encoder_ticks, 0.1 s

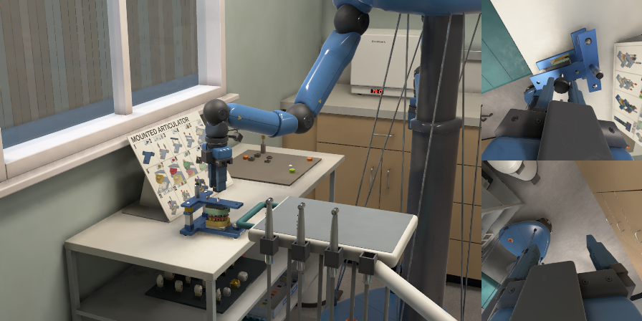R joints 45 -1 114 0 -114 -45, 319 -456 912, 0 0 -100, 0 -100 0, 94. L joints 90 30 78 0 -108 0, 80 742 950, 0 0 -100, 100 0 0, 31. Torso joints 740. Base. Camera -1419 1698 1563, 79 -55 -29, -57 -82 -1
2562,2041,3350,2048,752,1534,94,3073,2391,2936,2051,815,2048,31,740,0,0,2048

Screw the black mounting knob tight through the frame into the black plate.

2562,2041,3350,2048,752,1534,94,3072,2384,2922,2048,838,2048,0,740,0,0,2048
